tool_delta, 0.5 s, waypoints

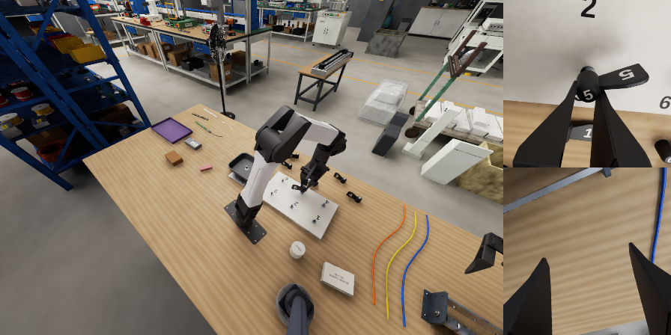R 615 527 64, -2 100 -1, -65 0 76, 75. L 225 591 414, -6 100 -8, -71 2 70, 19. Camera 1494, 0 75 67, 100 0 0

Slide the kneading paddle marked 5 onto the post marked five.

R500500500 L499500509500500500497
